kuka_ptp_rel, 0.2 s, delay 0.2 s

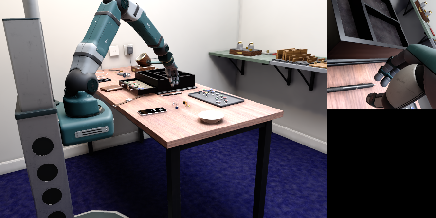R joints -31 31 99 10 -13, 590 329 70, 12 -9 -99, 74 67 3, 25, tips 15 27 124, 21 66 125, 4 66 126. Torso joints 469. Base. Camera -80 -1011 419, 39 87 -31, 91 -42 -3

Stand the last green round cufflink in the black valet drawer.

PTP_REL {A1 2.50, A2 5.03, A3 -8.75, A4 3.39, A5 -1.45}
GRIP(24.3)
